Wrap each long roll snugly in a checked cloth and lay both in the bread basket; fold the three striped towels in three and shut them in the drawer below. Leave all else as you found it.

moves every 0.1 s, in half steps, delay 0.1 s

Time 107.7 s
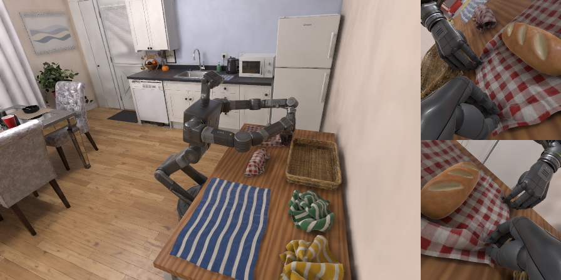C528 R611696591502600499538500592000t516556621i521568625m504565624r488562622l473565609e535655533 L629696633501600497538502592000t515461623i522450626m504452625r488453621l472451609e580662699

R492474508 L482472499500500496500
R487458510498500494500 L478458500498500494500
R481452510497500493500 L476452504497500493500
R479454507497500493500 L475454508497500493500
R477458508498500494500e492472486 L475456508497500493500
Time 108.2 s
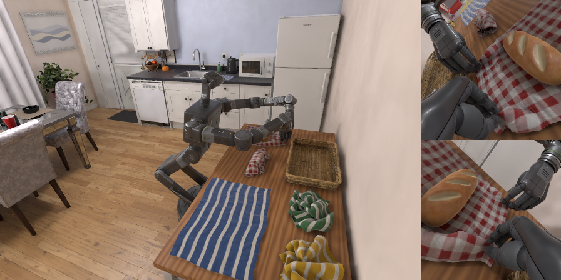C528 R609689593506600497538501592000t516556621i521568626m504565624r488562622l473565609e534651531 L625689634506600496538501592000t515461623i522450626m504452625r488453621l472451609e578658705

R475460508498500494500 L473460509498500494500
R472464510497500493500 L472464510498500494500
R467466510497500493500 L468466512498500494500
R466468512498500494500 L464468513498500494500
R466470512498500494500 L460470513498500494500
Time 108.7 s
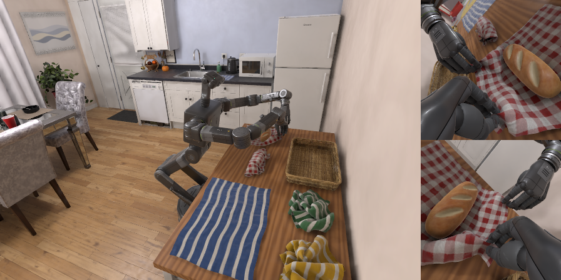C528 R603680596511599494538501592000t516556621i521568626m504565624r488562622l473565609e531644526 L619680636511599494538501592000t515461623i522450626m504452625r488453621l472451609e574656712

R462474514498500494500 L459474515498500494500
R461478515497500493500 L459478515497500493500
R459482515497500493500 L457482516497500493500e475492539
R457486516498500494500 L455486517498500494500e474492537
R454490515498500494500 L455488517498500494500e474494535
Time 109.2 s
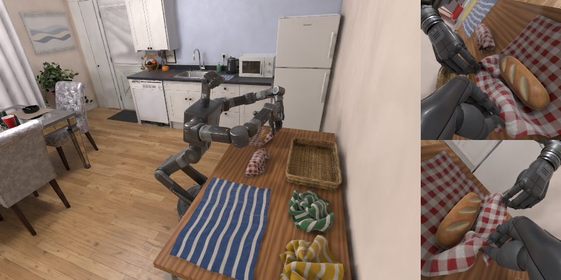C528 R594674600517598492538501592000t516556621i521568626m504565624r488562622l473565609e528641522 L610674640517598492538501592000t515461623i522450626m504452625r488453621l472451609e568655721

R455492517499500494500 L455492517498500494500e470498537
R453498518499500492500 L454500515497500493500e465498541
R455504517497500493500 L453504518497500493500
R455512517497500493500e492488492 L455510517497500493500
R457516516497500493500 L457514516497500493500
